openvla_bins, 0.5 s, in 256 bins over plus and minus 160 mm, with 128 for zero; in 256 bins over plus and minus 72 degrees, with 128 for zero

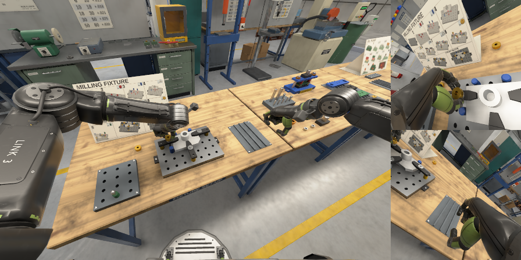R 323 -4 564, 0 69 72, -43 -65 62, 21, tips 16 21 106, 17 72 108, 6 44 74, -10 40 66, -21 39 60. L -126 33 632, -1 69 72, 76 47 -45, 26, tips 16 -26 124, 23 -67 125, 6 -67 125, -10 -40 65, -22 -39 59. Base. Head -1 46. Camera 570, 0 -69 -72

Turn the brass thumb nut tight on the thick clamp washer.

128 128 128 128 128 128 56 128 128 128 128 128 128 128 128 128 128 128 128 128 128 128 127 129 127 127 198 201 26 128 124 127 128 131 128 128 130 127 128 128 125 128 127 126 128 128 128 128 128
